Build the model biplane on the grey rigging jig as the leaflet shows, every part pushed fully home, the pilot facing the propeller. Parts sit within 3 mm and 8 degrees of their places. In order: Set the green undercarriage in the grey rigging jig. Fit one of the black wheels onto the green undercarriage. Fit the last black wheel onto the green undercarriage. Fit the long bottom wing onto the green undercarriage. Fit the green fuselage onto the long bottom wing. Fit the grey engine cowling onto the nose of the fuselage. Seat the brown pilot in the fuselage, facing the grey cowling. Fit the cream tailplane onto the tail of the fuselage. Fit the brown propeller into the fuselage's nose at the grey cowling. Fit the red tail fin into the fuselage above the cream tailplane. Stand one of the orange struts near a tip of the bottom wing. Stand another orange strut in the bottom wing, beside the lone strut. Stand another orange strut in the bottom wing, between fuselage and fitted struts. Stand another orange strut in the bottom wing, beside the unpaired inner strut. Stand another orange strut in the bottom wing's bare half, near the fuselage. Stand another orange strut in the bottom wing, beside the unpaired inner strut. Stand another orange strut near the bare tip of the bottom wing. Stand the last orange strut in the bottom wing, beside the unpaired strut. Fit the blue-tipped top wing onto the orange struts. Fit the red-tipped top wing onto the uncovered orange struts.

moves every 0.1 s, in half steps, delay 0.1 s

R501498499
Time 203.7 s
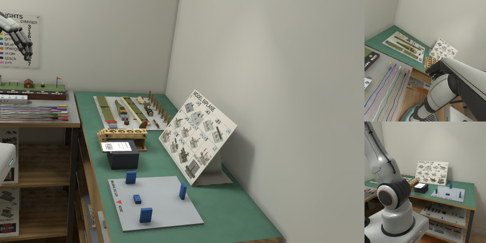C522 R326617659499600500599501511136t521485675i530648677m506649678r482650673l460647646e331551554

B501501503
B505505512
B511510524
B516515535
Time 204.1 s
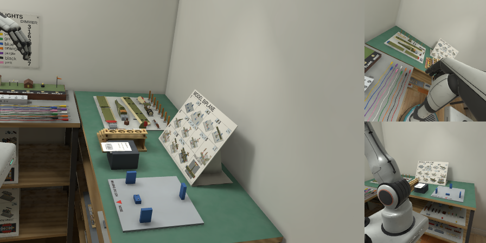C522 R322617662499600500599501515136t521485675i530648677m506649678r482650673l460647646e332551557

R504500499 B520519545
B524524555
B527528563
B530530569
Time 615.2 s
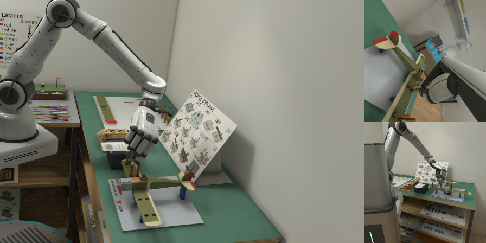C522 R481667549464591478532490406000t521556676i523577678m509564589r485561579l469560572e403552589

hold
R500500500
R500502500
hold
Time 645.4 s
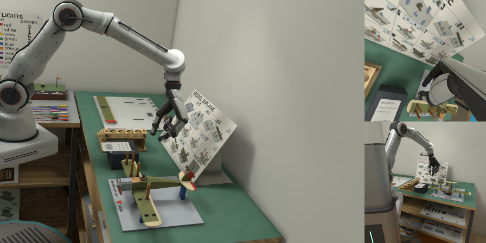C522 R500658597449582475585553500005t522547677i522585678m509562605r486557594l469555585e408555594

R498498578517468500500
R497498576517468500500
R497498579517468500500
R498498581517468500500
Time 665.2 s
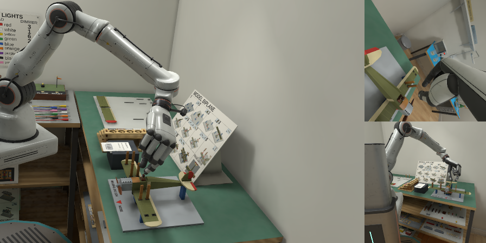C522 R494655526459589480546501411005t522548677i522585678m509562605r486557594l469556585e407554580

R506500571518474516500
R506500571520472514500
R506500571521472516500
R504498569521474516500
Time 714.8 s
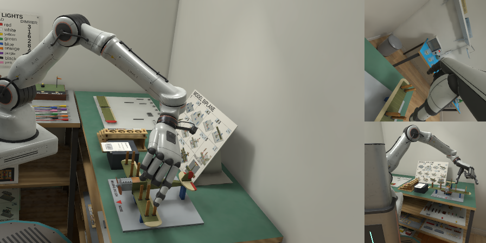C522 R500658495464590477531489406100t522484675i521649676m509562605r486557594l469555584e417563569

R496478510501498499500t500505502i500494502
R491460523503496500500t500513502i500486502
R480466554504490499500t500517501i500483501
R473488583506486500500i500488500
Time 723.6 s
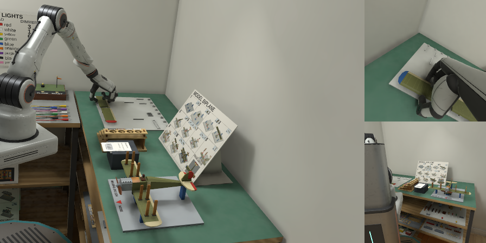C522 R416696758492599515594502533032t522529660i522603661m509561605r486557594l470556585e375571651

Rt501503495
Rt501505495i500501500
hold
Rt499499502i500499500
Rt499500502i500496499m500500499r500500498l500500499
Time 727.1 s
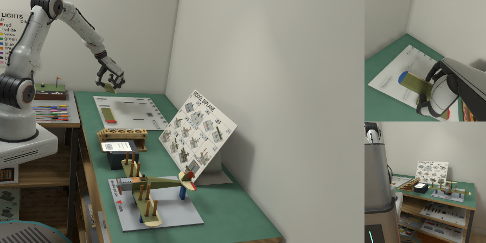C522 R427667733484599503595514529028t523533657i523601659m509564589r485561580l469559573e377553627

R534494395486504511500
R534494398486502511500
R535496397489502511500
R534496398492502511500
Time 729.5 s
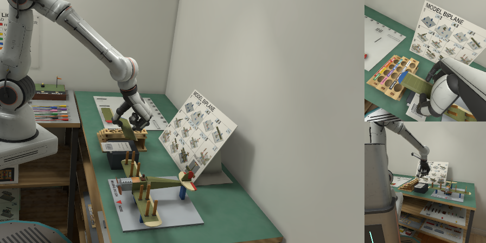C522 R469662600468594513590526535027t523534657i523600659m509564589r485561580l469559573e372543586

R524494400503502483500
R524496400500502480500
R526496398501502479500
R526496401501502479500
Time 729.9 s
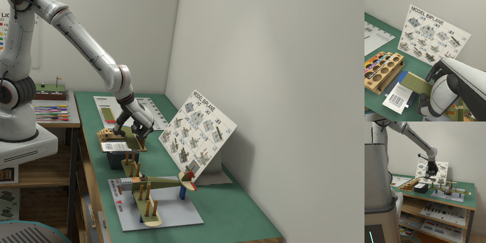C522 R475661578481597516593512534027t523534657i523600659m509564589r485561580l469559573e375543582

R523504407500502480500
R518512419500502483500
R511524449500502489500
R504532479
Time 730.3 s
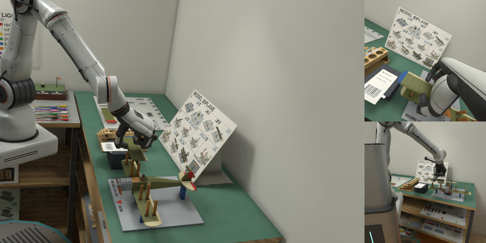C522 R481662559495598519594498533027t523534657i523600659m509564589r485561580l469559573e381545576

R500524497
Rr500500499l500501499
R499498504499500499500
hold
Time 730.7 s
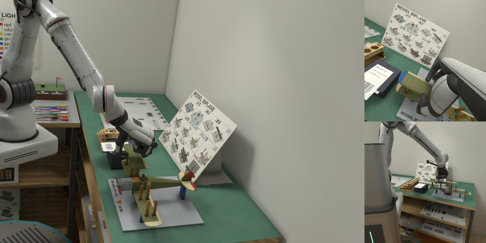C522 R481666558496598518595498532027t523534657i523600659m509564589r485561580l468560572e382545574

hold
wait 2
R500498503
R499498504
hold
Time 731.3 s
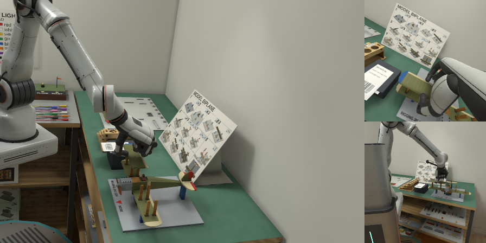C522 R481666558497598518595497532027t523534657i523600659m509564589r485561579l468560572e382545575

hold
hold
R499502501500502497500
R499506499
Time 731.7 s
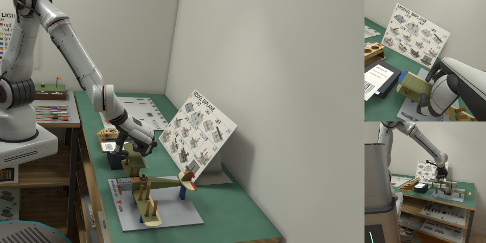C522 R481667558498598518595497532026t523534657i523599659m509564589r485561579l468560572e382545575

R499506499500502497500
R497504500500502497500
hold
R499500501
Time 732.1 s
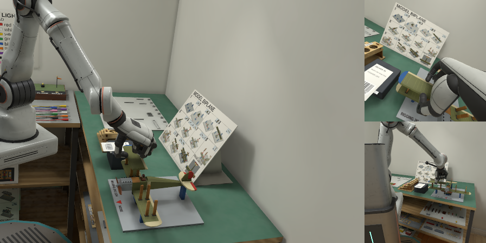C522 R481668558499598518595495531026t523534657i523599659m509564589r485561579l468560572e382545575

R500502500
hold
R499502501
R499502501
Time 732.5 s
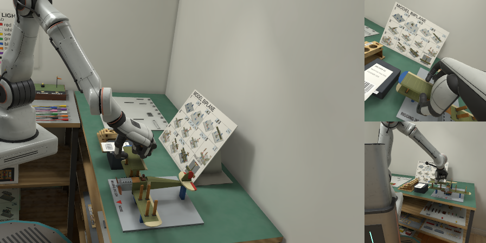C522 R481668558499598518595495531026t523534657i523599659m509564589r485561579l468560572e382545574

hold
hold
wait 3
R499502501i500498499
hold
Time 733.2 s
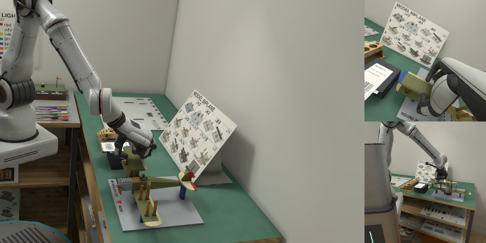C522 R481669558499598518595495531026t523534657i523599659m509564589r485561579l468560572e382545574

R499502501t500503499
hold
hold
Rt500500499i500499499m500500502r500500501l501499502
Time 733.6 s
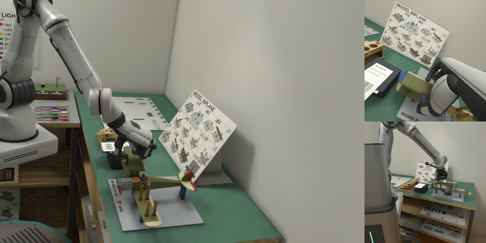C522 R481669558499598518595495531026t523535656i523600659m509564589r485561579l468560572e382545574

Rm500499503r500499502
Rt501502498i501497497m500499504r500499503l502499503
hold
Rt501504499r500499502l501499502
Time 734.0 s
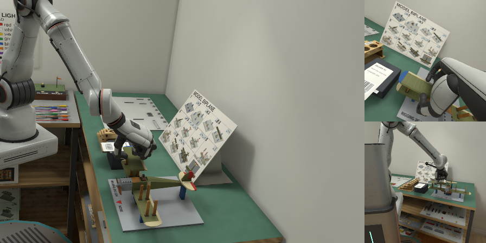C522 R481669558499598518595495531026t523534655i524599657m509563593r486560583l469558575e382545574

Rt501506498i501494498r500499500
Rt501507498m500500499r500500498l500500499
Rt501506499r500501498
Rt500503501i500498501m500499503r500499503l501499502
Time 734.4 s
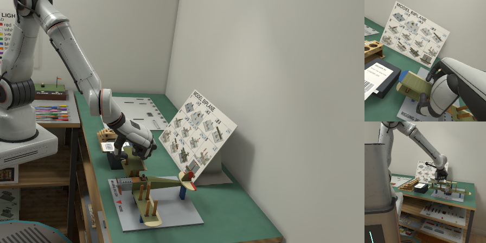C522 R481669558499598518595495531025t524534655i524599657m509563592r486560582l469558574e382545574

Rt498499501i499502503m500500509r500498507l502496505
Rt497495504i499505504m500500509r500496507l501498508
Rt497495504i499505503m500500508r500497505
Rt497495503r500500503l500501504
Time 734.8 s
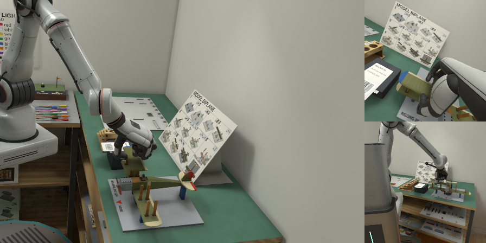C522 R481669558499598518595495531031t521530659i523603661m509562603r486556590l470555582e382545574

Rt500498501i499502501r500501502
R501498501t502500500r500501502
R501496501r500501502l500500501
R499494501i500499499m500500501
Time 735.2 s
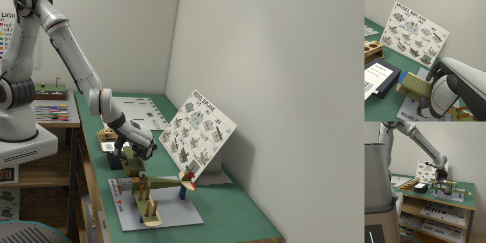C522 R481669558499598518595495531033t522529660i522605662m509562605r486557593l470556584e382545574

R499492501
R499492501
R500492500
R500494500
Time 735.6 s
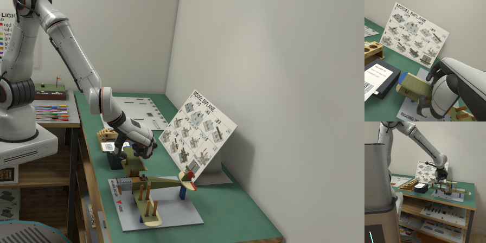C522 R481668558499598518595495531032t522530659i522604661m509562606r486557593l469556585e382545575

R499494501
hold
hold
hold
R500482500
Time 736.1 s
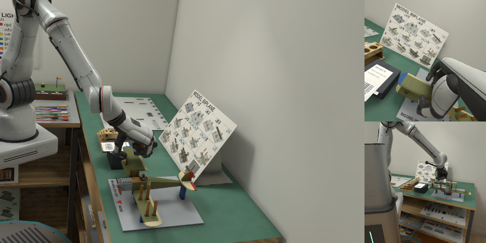C522 R481667558499598518595495531032t522530659i522604661m509562606r486557593l469556585e381545575

R497464503
R494452517499500504500
R491454537497500511500
R484472566494502520500
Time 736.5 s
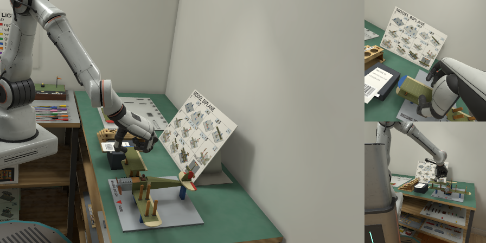C522 R481660560497598517595497531032t522530659i522604661m509562606r486557593l469556585e376543579

R477496590493502527500
R476510600493502530500
R477510599493502530500
R476510600491502525500
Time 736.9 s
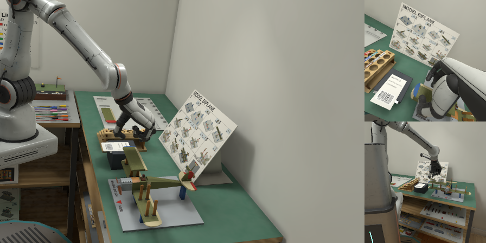C522 R475659579478597512594518529032t522529659i522604661m509562606r486557593l469556585e372543584

R473510603491502523500
R473510600490504518500
R472510602489504514500
R472510602489504508500
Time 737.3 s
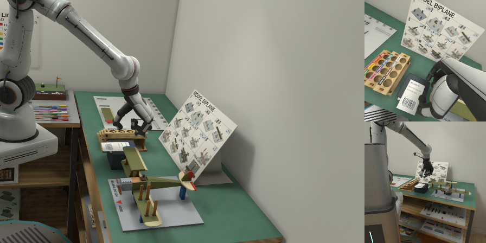C522 R468661601462592505590536524032t522530659i522604661m509562606r486557593l469556585e372543587

R470510603487504504500
R469508602486504500500
R469508602487504499500
R467508600490504496500
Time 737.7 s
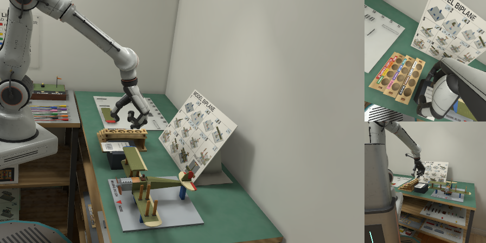C522 R461664623460591495590540517032t522529659i522604661m509562606r486557593l469556585e371543590

R466510602493504493500
R466510599496502490500
R465510600499500490500
R465510600501498487500
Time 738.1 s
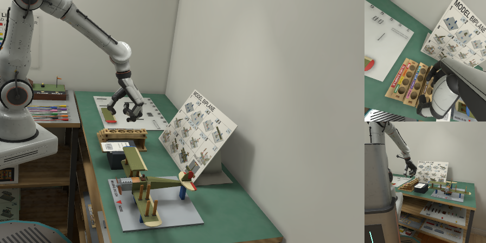C522 R454666644465593489593536512032t522530659i522604661m509562606r486557593l469556585e371543594

R466510599503498486500
R465508598506498486500
R466508596509496486500
R465510595511494486500
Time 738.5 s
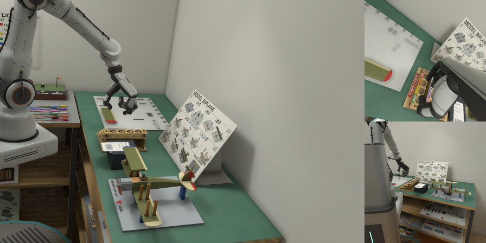C522 R447668666476597489596525514032t522530659i522604661m509562606r486557593l469556585e372543599

R465510595514494489500
R465510595517492489500
R467508592520492492500
R467510589521490493500
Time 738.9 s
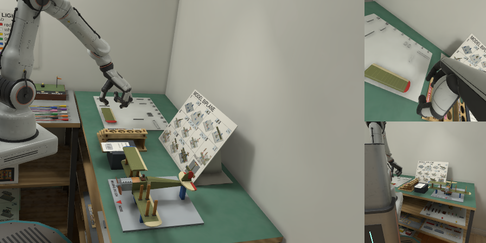C522 R440671688486599497597514522032t522529659i522604661m509562606r486557593l469556585e373545605

R469514590523490492500
R473528578521490493500
R480542562518492496500
R486554540513496499500
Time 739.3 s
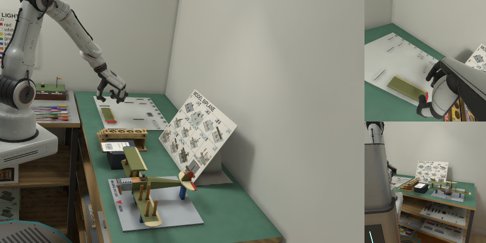C522 R433676707492599510595505530032t522529659i522604661m509562606r486557593l469556585e375547614

R491558523510498499500
R497552508
R501542499
R504522496
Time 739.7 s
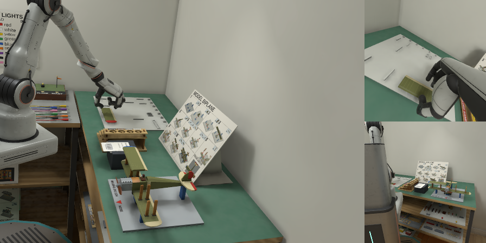C522 R431688713492599514595503532032t522529659i522604661m509562606r486557593l469556585e378551622

hold
hold
hold
hold
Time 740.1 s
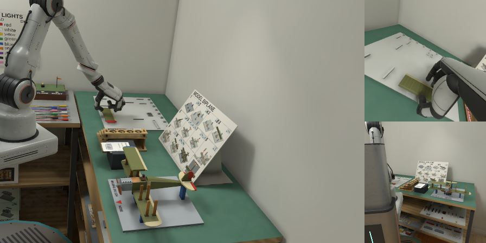C522 R432690712492599515595503532032t522529659i522604661m509562606r486557593l469556585e378551623

hold
R501498496
R503498494
hold
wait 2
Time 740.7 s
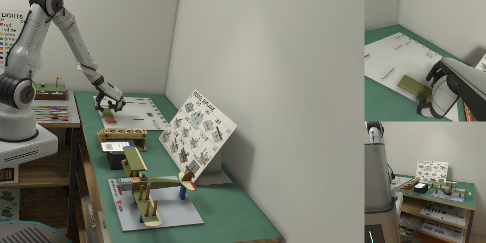C522 R432690712492599515595503532032t522529659i522604661m509562606r486557593l469556585e378551623

R499516496500498500500
R500532494
R500532494
R500522497
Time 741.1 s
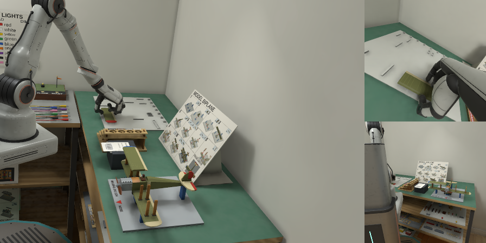C522 R432695711492599514595503533032t522529659i522604661m509562606r486557593l469556585e380553626

R499510499
Ri500499500
hold
hold
hold
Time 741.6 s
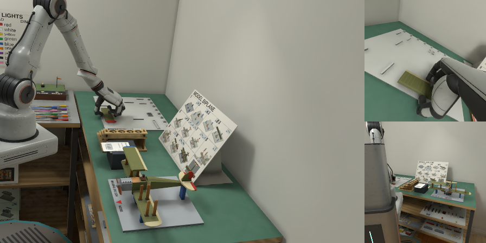C522 R432696711492599515595502533033t522529659i522604661m509562606r486557593l469556585e380553627

R500496497
R500494497
Ri500498501
R500496500i500498500
hold
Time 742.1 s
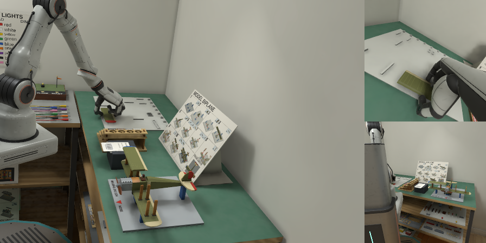C522 R432696711492599515595503532033t522529660i522604661m509562606r486557593l469556585e380553626

Rt500502500i500499500
R500498497t500504499i500497499m500500497r500500498l501500498
Rt500505499m500499495r500500496l501500496
Rr500500496
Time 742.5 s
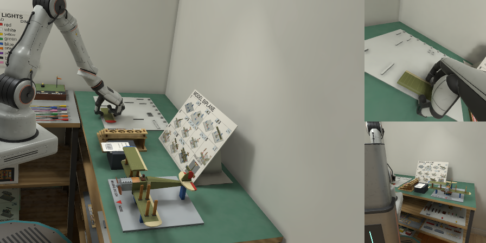C522 R432696712492599515595503533030t522531659i523602661m509562603r486557591l470556583e380553626

Ri500497499m500500495r500500496l501501496
Rm500500495r500500496l500501496
Rt501503499r500501496
R500496497m500501497l500501498
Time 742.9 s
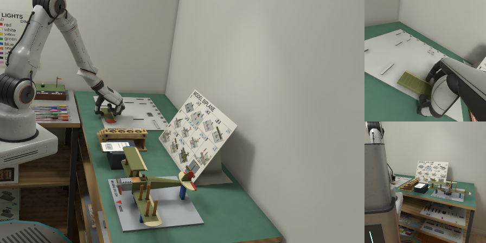C522 R432696711492599515595502533029t522531659i523601660m509561597r486557586l470557578e380553626

R500488497r499502498
R504482496t500502499i500498499
R513480493t500502499m500500499l500500499
R517480492t500503498i500497498m500500498r500501498l500500498
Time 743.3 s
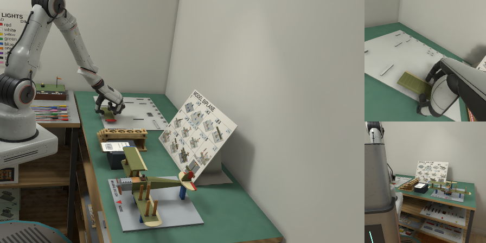C522 R434693711492599515595502533027t523533658i523600660m509562595r486559584l469558577e380552624

R517482489m500501497r500501497l500501497
R513486490t501504498i501497498m500501496r500501497
R506492494r500501497l500501498
R501496499499500499500r500501498
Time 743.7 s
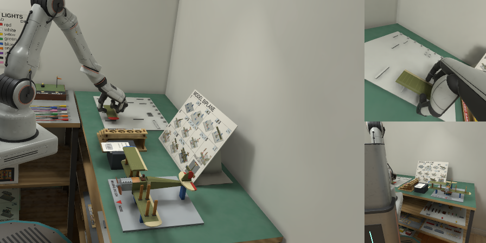C522 R436690709492599515594503533028t523533657i523601659m509563590r486560581l469559573e380551622

Rm500500499
hold
R499486499
R499464499
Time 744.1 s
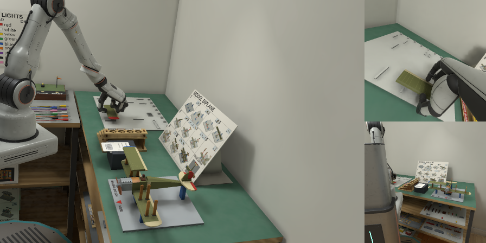C522 R436690710493599514595502532028t523533657i523601659m509563590r486560580l468559573e379551621

R500436497
R500414497
R501398493
R503394486497500500500
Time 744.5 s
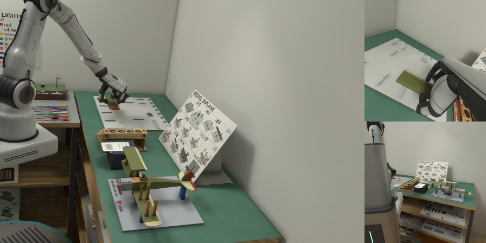C522 R436672709493599514595502532028t523533657i523601659m509563590r486560580l468559573e374546611

R510404467493504501500
R518422442489508503500
R527446419484510504500
R531472407482510504500
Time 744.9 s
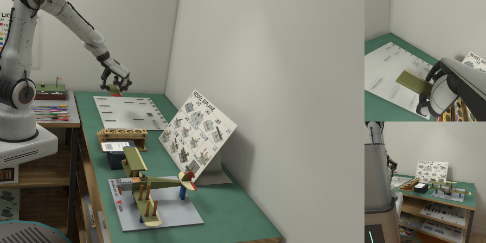C522 R440655698493599508596505527028t523533657i523601659m509563590r486560580l468559573e368543599

R534490401480512506500
R533498400480514506500
R534500395479514504500
R534500398482512504500
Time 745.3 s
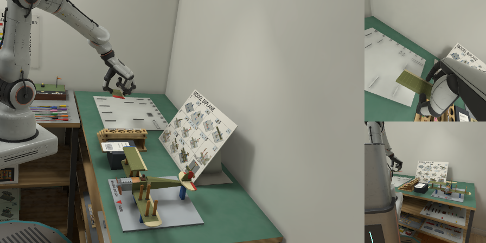C522 R447654676489599496598512517028t523533657i523601659m509563590r486560580l468559573e366542593

R535500397483510506500
R535500394483510508500
R534500395487510510500
R535500394489508511500
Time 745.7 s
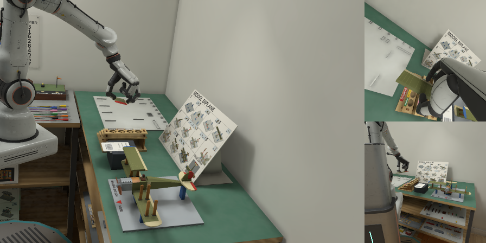C522 R454654653482598488598519509028t523533657i523601659m509563590r486560580l468559573e364542589

R534500395490506513500
R535500394491506514500
R535500397494506514500
R534500395494504514500
